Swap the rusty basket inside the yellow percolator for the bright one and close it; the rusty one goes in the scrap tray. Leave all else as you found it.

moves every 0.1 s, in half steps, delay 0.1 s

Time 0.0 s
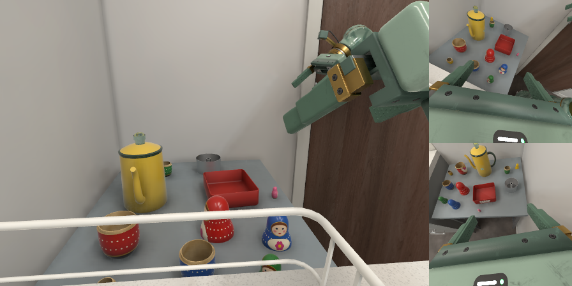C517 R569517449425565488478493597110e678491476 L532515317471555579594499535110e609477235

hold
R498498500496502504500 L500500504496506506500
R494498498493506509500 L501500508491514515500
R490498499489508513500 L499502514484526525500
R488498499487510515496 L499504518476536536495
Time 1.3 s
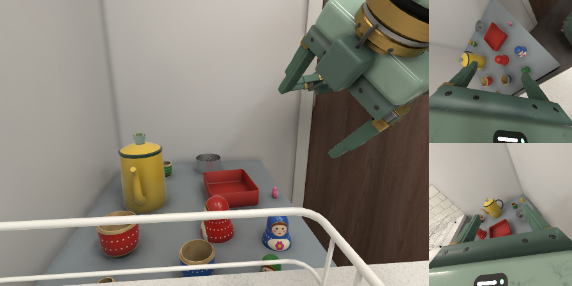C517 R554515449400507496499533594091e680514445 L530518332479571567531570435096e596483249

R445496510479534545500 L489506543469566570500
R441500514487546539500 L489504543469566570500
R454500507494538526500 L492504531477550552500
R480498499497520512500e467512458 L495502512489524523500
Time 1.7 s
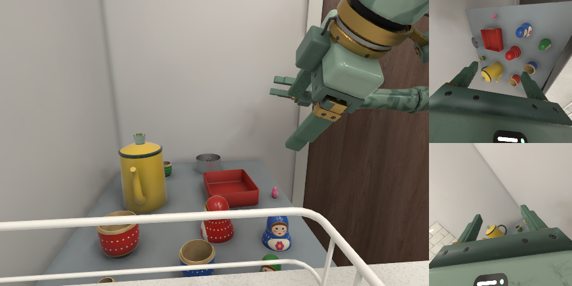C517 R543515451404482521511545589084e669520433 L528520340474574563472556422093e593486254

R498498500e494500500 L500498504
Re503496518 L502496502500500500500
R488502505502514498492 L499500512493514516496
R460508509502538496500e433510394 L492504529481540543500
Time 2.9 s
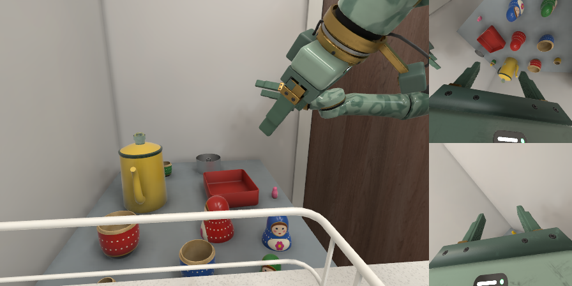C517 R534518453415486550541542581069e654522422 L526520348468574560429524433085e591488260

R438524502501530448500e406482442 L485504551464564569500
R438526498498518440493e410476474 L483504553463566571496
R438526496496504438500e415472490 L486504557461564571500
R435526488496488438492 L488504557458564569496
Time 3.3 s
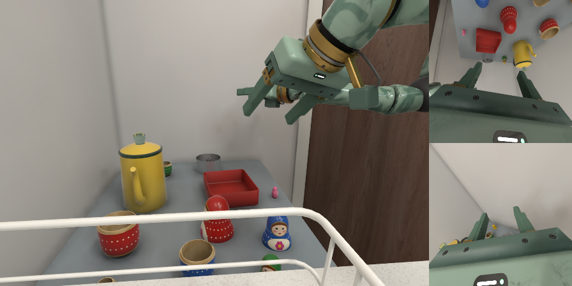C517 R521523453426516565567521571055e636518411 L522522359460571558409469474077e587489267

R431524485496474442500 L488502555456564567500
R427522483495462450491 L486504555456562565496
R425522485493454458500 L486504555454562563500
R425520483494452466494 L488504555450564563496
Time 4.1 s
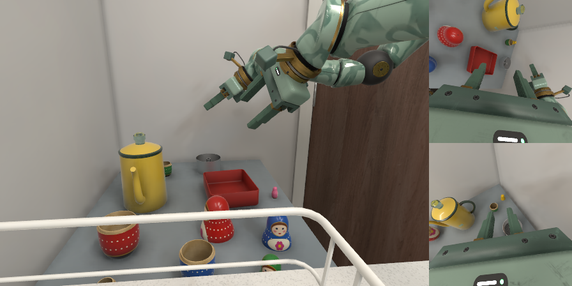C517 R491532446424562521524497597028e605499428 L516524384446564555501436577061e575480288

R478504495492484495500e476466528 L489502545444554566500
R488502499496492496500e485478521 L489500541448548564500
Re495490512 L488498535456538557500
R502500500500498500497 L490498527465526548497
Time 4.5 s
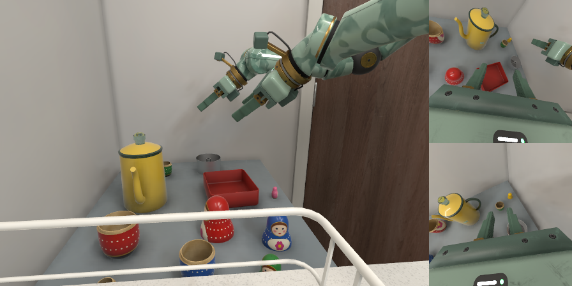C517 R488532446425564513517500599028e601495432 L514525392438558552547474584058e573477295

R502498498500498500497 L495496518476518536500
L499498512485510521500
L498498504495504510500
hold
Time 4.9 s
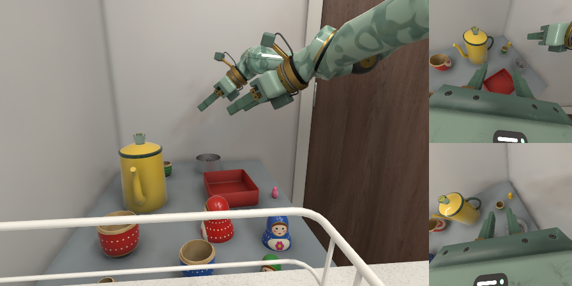C517 R488532446425564512516500599025e601494433 L513524395431551551560500580055e573476301

L502500498500500500500
hold
hold
L500498500
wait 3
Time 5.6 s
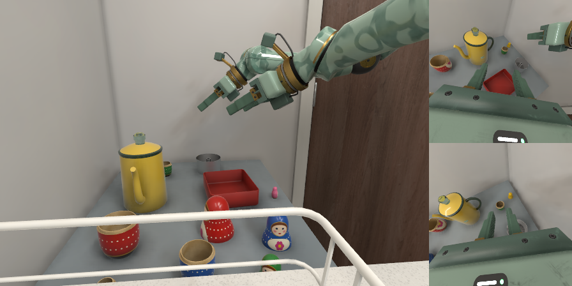C517 R488532446425564512516500599025e601494432 L513524395431551551560500580055e573476301

hold
hold
hold
R502498500
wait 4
B502499501
B506497503
B509495506
B511493507
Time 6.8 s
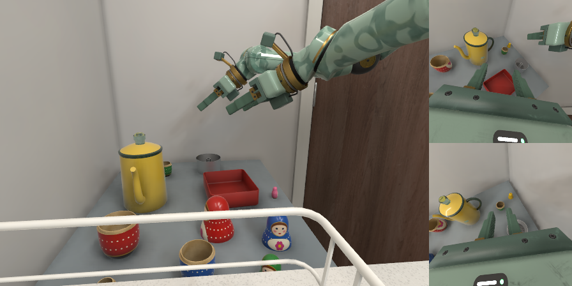C517 R487532445424564512516500599025e600495433 L512524395431551551560500580055e572476301

B514491508
B517490510
B519489512
B521488513
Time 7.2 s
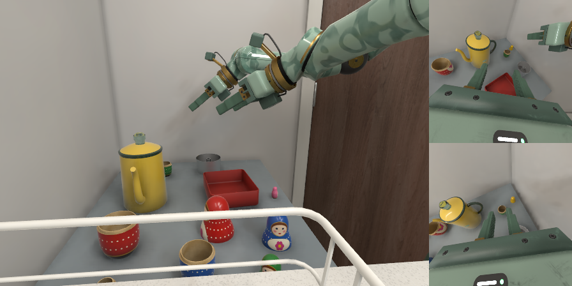C517 R480532446424564510513500599025e593495436 L506524396430551549558500582055e568476303

B523486514
B525485515
B525485515
B526485515
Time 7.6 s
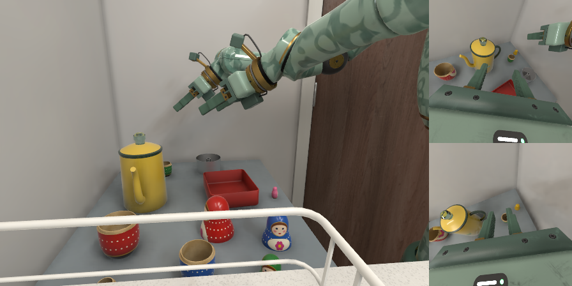C517 R467532445424564507509500600025e581495440 L495524396428551546554500584055e562476306

B526485516
B527485516
B526485516
B526485515
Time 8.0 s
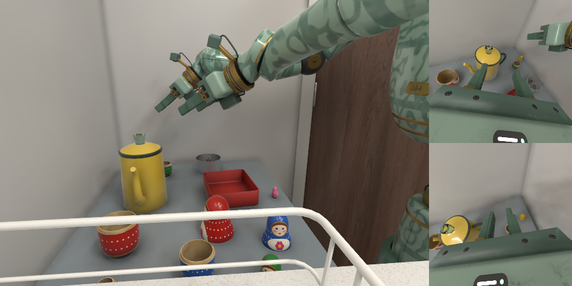C517 R451532443424564503504500600025e563495444 L482524396426551543550500587055e552476310

B524486515
B523487514
B521487513
B519488511
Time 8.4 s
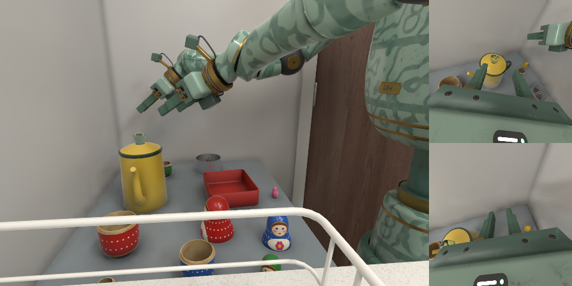C517 R440532442424564500500500600025e554495446 L472524396424551540546500589055e546476312

B517490510
B514492509
B511493507
B509495505
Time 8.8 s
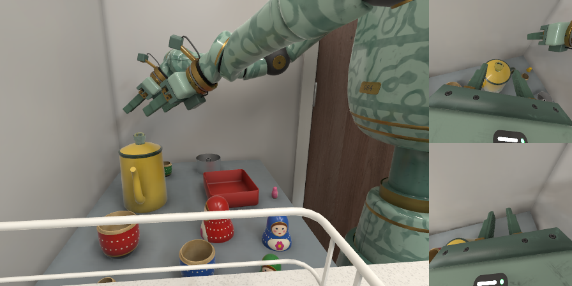C517 R429532440424564498497500600025e543495449 L463524395423551537543500590055e540476314

B506497503
hold
hold
hold
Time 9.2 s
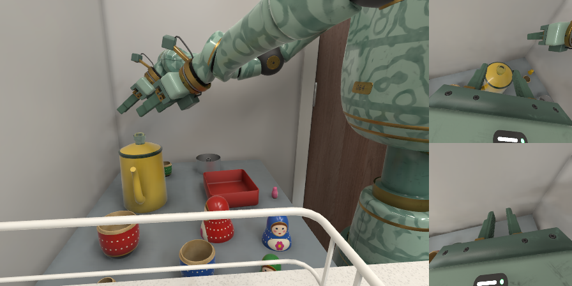C517 R427532439424565497496500600025e541495449 L461524395422552537543500590055e539476314

R502496500 L502500500
Re500510500 L500510500e500510500
Re500522502 L500520500e498522498
Re500532502 L502526500e498530498
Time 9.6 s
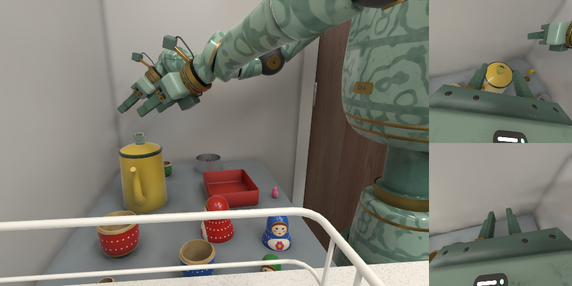C517 R427532439423564497496500600025e541495449 L461525395422551537543500590055e539477314

Re498534500 L500526500e496532497
Re498530500 L500526500e496530497
R500500500e498524500 L500520500e498524498
hold
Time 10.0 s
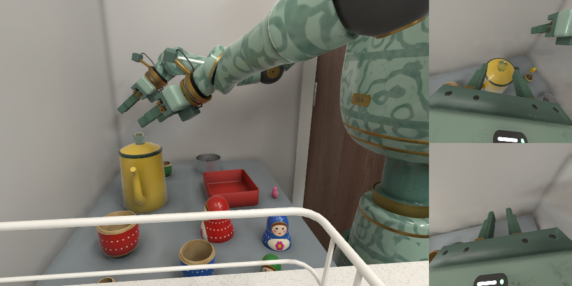C517 R427532439424564497496500600025e541502449 L461531395422551537543500590055e538484314

R502498498
hold
hold
L502500500
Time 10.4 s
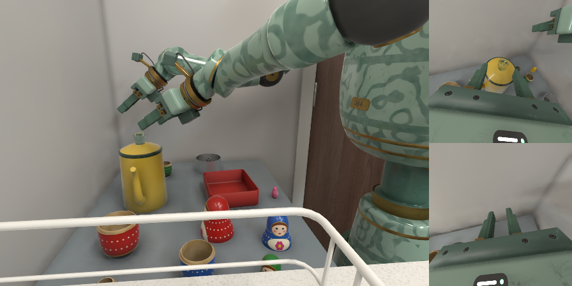C517 R427532439423564497496500600025e540503449 L461532395422551537543500590055e538485313

hold
L497506506
L490516515
L476528525
L464538529
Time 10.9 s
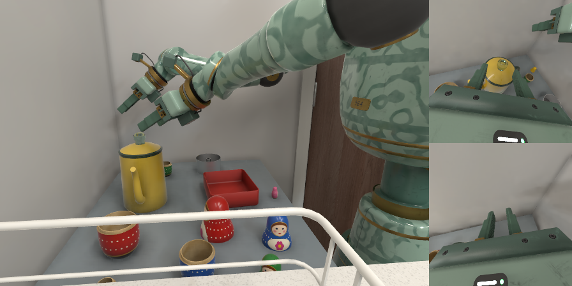C517 R427532439424564497496500600025e540503449 L459534397422551537543500590055e538486319

L460536529
L463528521
L472520514
L479514509
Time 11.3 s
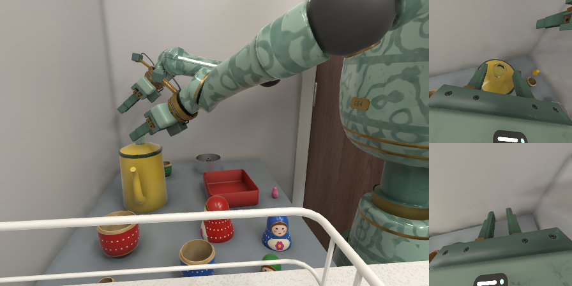C517 R427532439424564497496500600025e540503449 L452541402423552537543500590055e539487330

L487506506
hold
hold
L502498498500500500493
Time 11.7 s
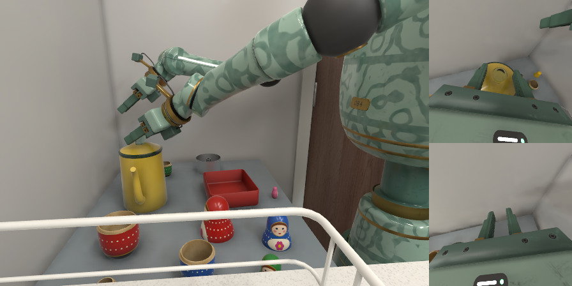C517 R427532439424564497496500600025e540503449 L449543404423551537543500590055e539486336

hold
L500498500500500500493
hold
L502500500500500500493
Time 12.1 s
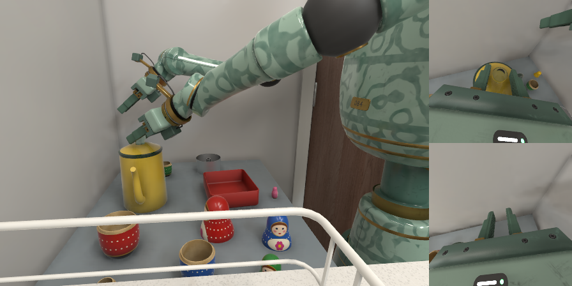C517 R427532439424564497496500600025e540503449 L449543403423552537543500590041e539486336

hold
L500500498500500500493
L500498500
L500498500500500500493
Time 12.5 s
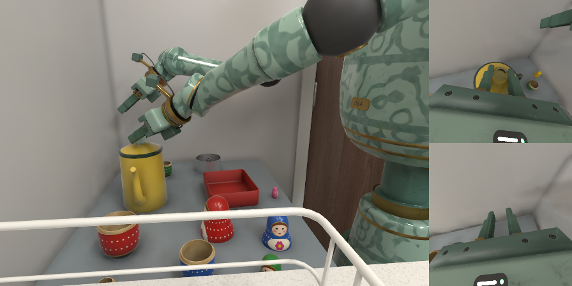C517 R427532439424564497496500600025e540503449 L449543403423552537543500590029e539486336

hold
hold
L502498500
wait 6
L502496500
hold
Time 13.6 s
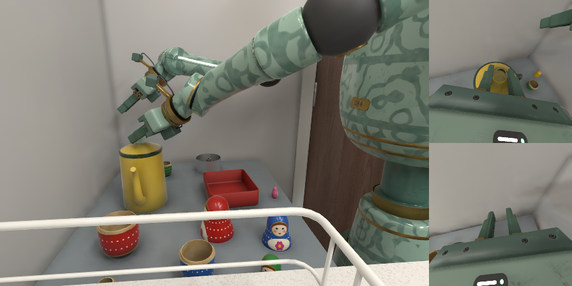C517 R427532439424564497496500600025e540503449 L449543403423552537543500590029e539486336

hold
hold
L502486498
L502470498
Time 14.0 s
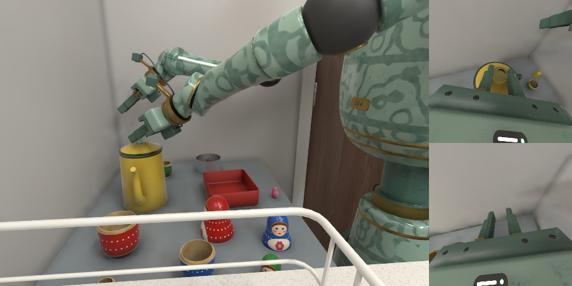C517 R427532439424564497496500600025e540503449 L449543404423552537543500590029e539486336

L500446498
L499430494500498500500
L497430465500494500500
L493446432500490500500
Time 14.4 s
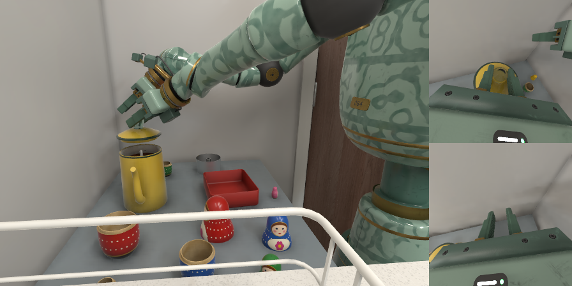C517 R427532439424564497496500600025e540503449 L449531402422552536542500591029e536482330

L488470408500488500500
L488488395502484500500
L486498393502484500500
L488500393500484500500
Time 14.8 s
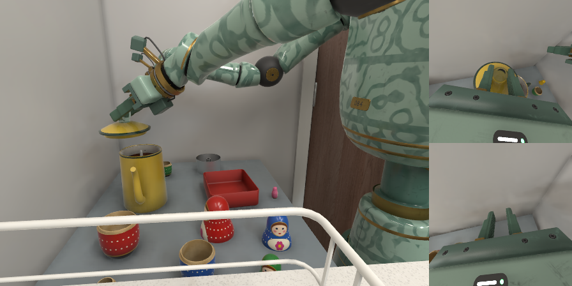C517 R427532439424564497496500600025e540503449 L447526383419552528533500595029e535478315

L489500402500484500500
L491498416500486502500
L494498439500490502500
L497500461
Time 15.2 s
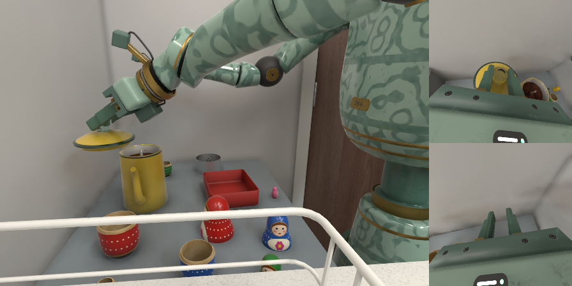C517 R427532439424564497496500600025e540503449 L444526363416551520523500597029e538478303

L498500482500498500500
hold
hold
hold
R508500487501498496500
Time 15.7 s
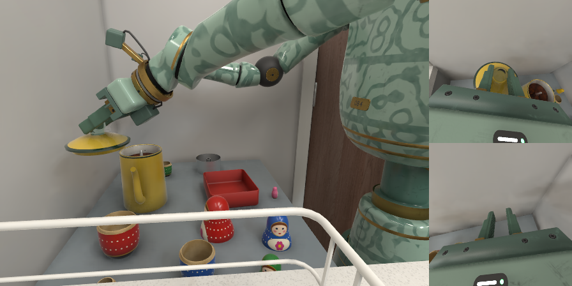C517 R427532439424564497496500600025e540503449 L443526360416551518521500598029e539478300

R518500470501494490500
R530500445502490484500
R540500427505488476500
R550500410506484473500
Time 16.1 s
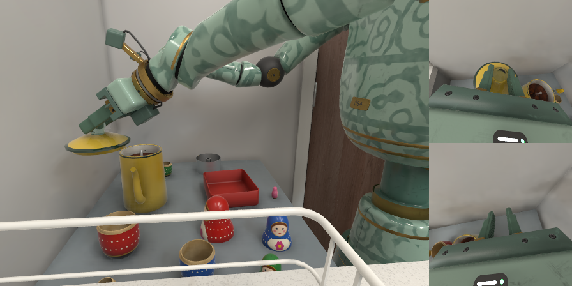C517 R433532429432573494490499599025e541504444 L443526360416551518521500598029e539478300

R555500404506482469500
R556502401505482466500
R556504401504482468500e491478432
R547526418503486474500
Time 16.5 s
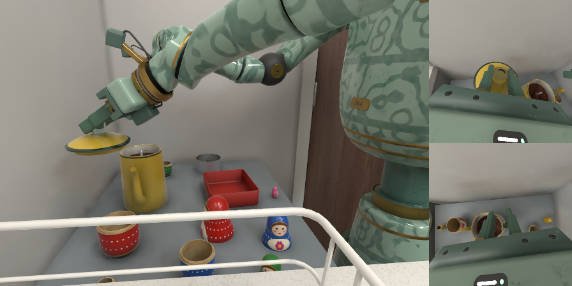C517 R443533411448585489479499598025e540502436 L443526360416551518521500598029e539478300

R534544440505490480500
R520546468504494488500
R508534489
R502520500
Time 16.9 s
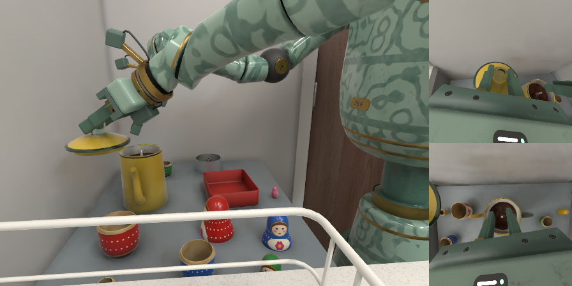C517 R449541400459591489472499596025e539499428 L443526360416551518521500598029e539478300

hold
hold
hold
hold
R506512499
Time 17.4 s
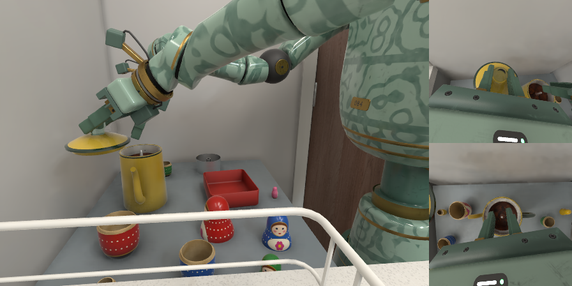C517 R449543400459591489472500596025e540500428 L443526360416551518521500598029e539478300

R510530499498498500500
R510554499
R506570501
R504570501
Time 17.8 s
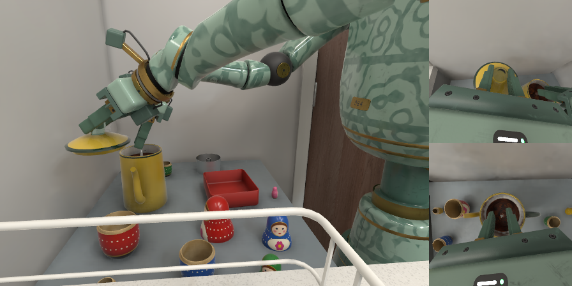C517 R450551400460591487471500596025e541502429 L444526360416551518521500598029e539478300

R502554500
R502538500500500500500
R502526500
R500514502
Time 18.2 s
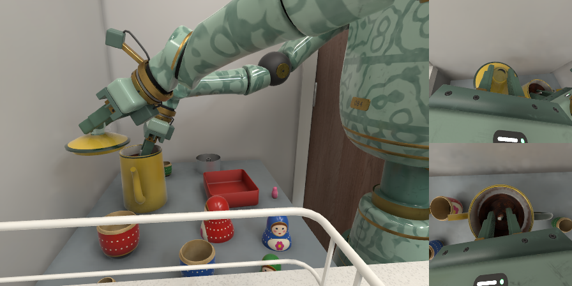C517 R451562400460591488471500596025e541501430 L443526360416551518521500598029e539478300

hold
hold
R502498500500500500493
hold
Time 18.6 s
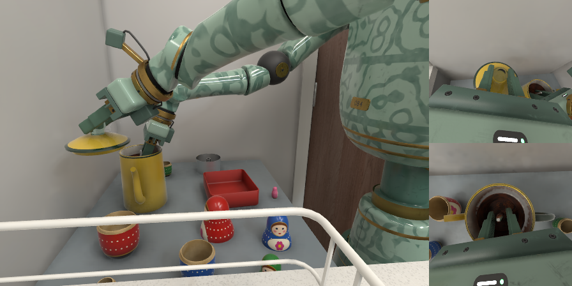C517 R450563400460591488471500596023e540501430 L443526360416551518521500598029e539478300

R502498500500500500493
hold
R500498500500500500494
hold
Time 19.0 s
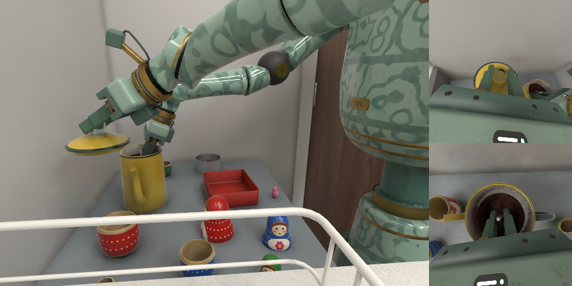C517 R451563400460591488471500596014e540501430 L443526360416551518521500598029e539478300

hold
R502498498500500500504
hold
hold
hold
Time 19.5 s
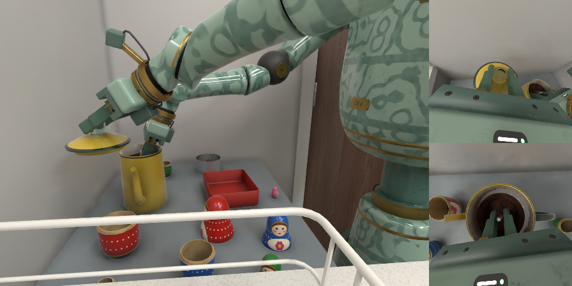C517 R451563400460591488471500596014e540501430 L443526360416551518521500598029e539478300

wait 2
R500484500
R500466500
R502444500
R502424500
